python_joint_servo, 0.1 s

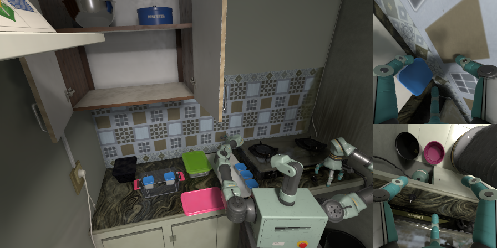R joints 139 77 -108 120 -120 141 81, 325 -401 1014, 0 0 -100, 0 100 0, 118, tips 0 -67 147, 58 34 146, -58 34 146. L joints 98 9 -102 47 -146 68 50, 833 145 970, 80 21 -57, 55 15 82, 95, tips 0 55 147, 48 -28 147, -48 -28 147. Torso joints 244. Base. Camera -636 398 1864, 90 6 -43, 4 -100 -4
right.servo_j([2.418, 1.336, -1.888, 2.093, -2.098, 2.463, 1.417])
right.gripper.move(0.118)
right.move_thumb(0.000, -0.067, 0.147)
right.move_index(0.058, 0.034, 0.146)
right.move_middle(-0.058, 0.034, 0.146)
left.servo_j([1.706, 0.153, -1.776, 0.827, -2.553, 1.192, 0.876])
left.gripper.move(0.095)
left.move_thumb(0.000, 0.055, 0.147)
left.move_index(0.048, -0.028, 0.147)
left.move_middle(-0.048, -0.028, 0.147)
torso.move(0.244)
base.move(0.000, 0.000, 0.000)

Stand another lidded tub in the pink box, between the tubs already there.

right.move_thumb(0.000, -0.068, 0.146)
right.move_index(0.058, 0.033, 0.146)
right.move_middle(-0.058, 0.033, 0.146)
left.servo_j([1.670, 0.155, -1.783, 0.838, -2.586, 1.169, 0.925])
left.gripper.move(0.087)
left.move_thumb(0.000, 0.052, 0.147)
left.move_index(0.044, -0.026, 0.147)
left.move_middle(-0.044, -0.026, 0.147)
